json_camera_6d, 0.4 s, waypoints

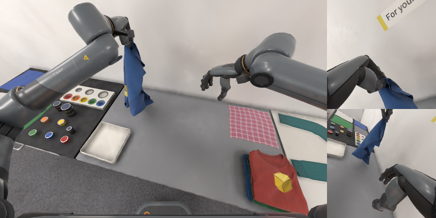R 193 -68 515, 0 65 76, -58 -62 53, 57, tips 16 10 123, 27 84 125, 6 84 125, -16 84 121. L -136 -268 527, 12 20 97, -2 98 -20, 0, tips 15 -39 123, 24 -51 125, 6 -53 125, -13 -48 121. Base. Head 0 50. Camera 1444, 0 -64 -77
{"right": {"position": [0.193, -0.068, 0.515], "rotation": [-0.814, 0.441, -0.378, -0.581, -0.620, 0.527], "gripper": 0.057, "thumb": [0.016, 0.010, 0.123], "index": [0.027, 0.084, 0.125], "middle": [0.006, 0.084, 0.125], "ring": [-0.016, 0.084, 0.121]}, "left": {"position": [-0.136, -0.268, 0.527], "rotation": [0.992, 0.000, -0.123, -0.024, 0.980, -0.200], "gripper": 0.000, "thumb": [0.015, -0.039, 0.123], "index": [0.024, -0.051, 0.125], "middle": [0.006, -0.053, 0.125], "ring": [-0.013, -0.048, 0.121]}, "base": [0.000, 0.000, 0.000], "head": [0.001, 0.872]}

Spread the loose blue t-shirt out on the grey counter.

{"right": {"position": [0.193, -0.068, 0.515], "rotation": [-0.814, 0.441, -0.378, -0.581, -0.620, 0.527], "gripper": 0.057, "thumb": [0.016, 0.010, 0.123], "index": [0.027, 0.083, 0.125], "middle": [0.006, 0.083, 0.125], "ring": [-0.016, 0.084, 0.121]}, "left": {"position": [-0.119, -0.304, 0.465], "rotation": [0.980, 0.033, -0.197, -0.039, 0.999, -0.029], "gripper": 0.000, "thumb": [0.022, -0.074, 0.105], "index": [0.022, -0.028, 0.114], "middle": [0.006, -0.043, 0.119], "ring": [-0.013, -0.048, 0.121]}, "base": [0.000, 0.000, 0.000], "head": [0.001, 0.872]}
